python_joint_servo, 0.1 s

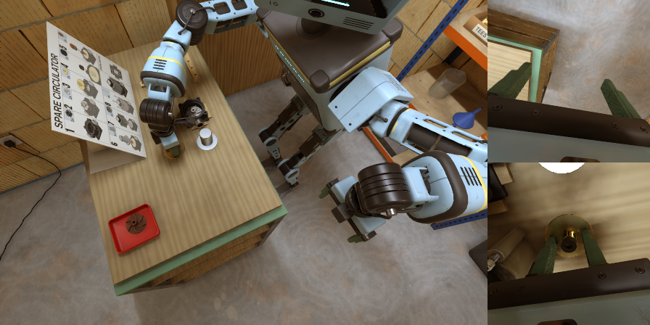R joints 127 1 -111 58 -70 78 -126, 598 -8 41, 0 0 -100, 2 100 0, 41. L joints 59 114 -12 121 119 -98 23, 307 463 231, 0 0 -100, 0 100 0, 110. Torso joints 405. Base. Camera 589 470 838, -21 -36 -91, -89 46 3
right.servo_j([2.212, 0.023, -1.943, 1.017, -1.223, 1.362, -2.201])
right.gripper.move(0.041)
left.servo_j([1.038, 1.986, -0.210, 2.105, 2.076, -1.713, 0.409])
left.gripper.move(0.110)
torso.move(0.405)
base.move(0.000, 0.000, 0.000)

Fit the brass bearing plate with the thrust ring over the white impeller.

right.gripper.move(0.001)
